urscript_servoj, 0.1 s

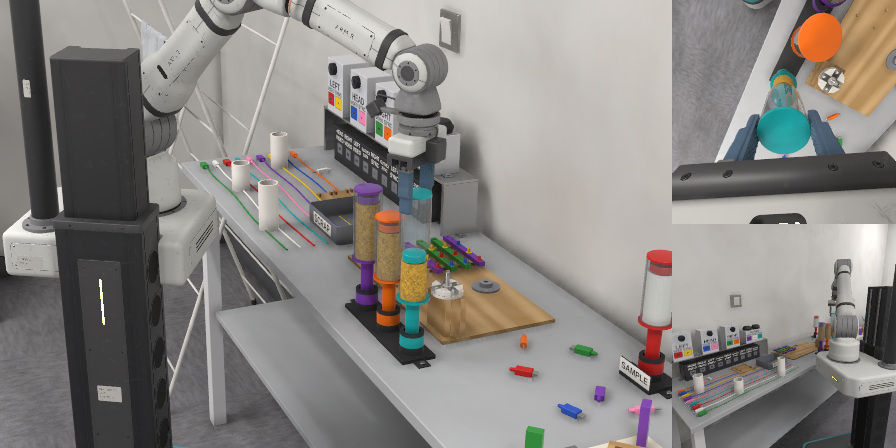R joints 116 36 75 0 69 0, -214 -561 285, 1 0 -100, 90 -44 1, 52. Torso joints 518. Base. Camera -1940 -693 919, 92 14 -36, 15 -99 0
servoj([2.0278, 0.6336, 1.3095, 0.0072, 1.2066, -0.0051])
rq_move(134)
set_torso([0.518])
set_base([0.000, 0.000, 0.0000])

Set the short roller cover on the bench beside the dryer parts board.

servoj([2.0238, 0.6179, 1.3062, 0.0072, 1.2248, -0.0009])
rq_move(139)
set_base([0.000, 0.000, -0.0001])
